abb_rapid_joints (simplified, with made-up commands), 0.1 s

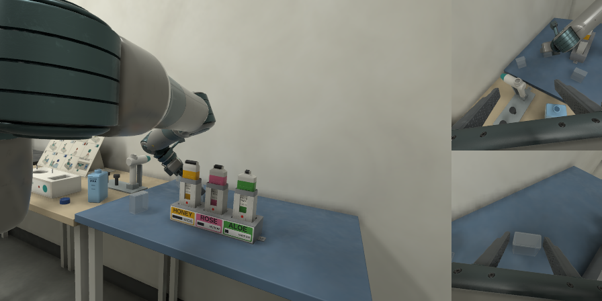R joints 88 -8 -115 56 -119 90 121, 790 -36 828, 45 -57 -69, -79 -62 0, 78. L joints 53 55 -22 92 94 -82 149, 694 367 1035, 44 -63 -64, -82 -57 0, 128. Torso joints 641. Base. Camera -88 -473 1130, 92 35 -14, 37 -93 7
T_ROB_R: MoveAbsJ [87.8,-7.6,-115.0,55.6,-119.1,90.4,121.2], v10, fine, tool0;
T_ROB_R: g_MoveTo 78.0;
T_ROB_L: MoveAbsJ [52.9,54.7,-21.9,92.0,94.4,-81.9,149.0], v10, fine, tool0;
T_ROB_L: g_MoveTo 128.0;
Set_torso [641.1];
Set_base [0.0,0.0,0.0];

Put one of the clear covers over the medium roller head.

T_ROB_R: MoveAbsJ [87.9,-7.4,-114.9,56.0,-119.1,90.5,121.4], v20, fine, tool0;
